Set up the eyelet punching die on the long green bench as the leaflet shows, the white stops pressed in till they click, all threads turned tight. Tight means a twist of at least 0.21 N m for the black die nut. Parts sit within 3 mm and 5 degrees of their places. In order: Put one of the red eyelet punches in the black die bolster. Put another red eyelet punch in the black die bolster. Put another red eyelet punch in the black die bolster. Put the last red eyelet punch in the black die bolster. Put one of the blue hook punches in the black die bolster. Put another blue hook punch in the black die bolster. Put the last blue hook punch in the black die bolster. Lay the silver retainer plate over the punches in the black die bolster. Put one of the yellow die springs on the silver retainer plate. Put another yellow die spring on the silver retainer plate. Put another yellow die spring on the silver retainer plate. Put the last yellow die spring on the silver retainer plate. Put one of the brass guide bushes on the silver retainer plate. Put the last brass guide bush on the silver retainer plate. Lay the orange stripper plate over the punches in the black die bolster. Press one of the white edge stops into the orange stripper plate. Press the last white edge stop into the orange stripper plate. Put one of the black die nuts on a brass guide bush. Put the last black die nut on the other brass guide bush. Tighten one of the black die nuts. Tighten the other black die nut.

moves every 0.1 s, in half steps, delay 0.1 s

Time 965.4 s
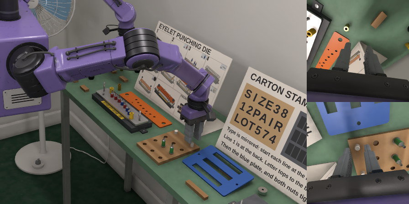C529 R550719576500600500419500442030e501618526 L490703684510599494546501589032e419595677

L552498607498454489500
L552498607498456489500
L559498602498456489500
L570500593499456487500
L576506580500456488500
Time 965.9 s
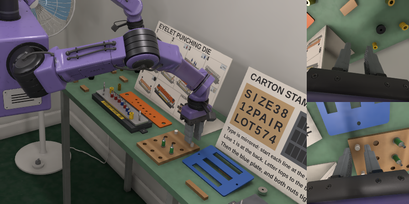C529 R550719576500600500419500442030e501618526 L503703709520598497511501599032e424607684

L575518564503460489500
L561542545502470492500
L539572525501482494500
L520582509
L508572502
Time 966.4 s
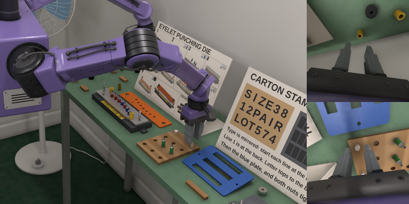C529 R550719576500600500419500442030e501618526 L514711719525597502490500600032e432620683

L503544498
L501520497
L499506498
hold
hold
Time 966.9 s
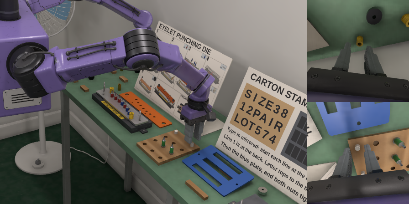C529 R550719576500600500419500442030e501618526 L514718719525597503490500600032e434627683

L500500500
L500502500
L500510500
L498520501
L499532503
L500534504
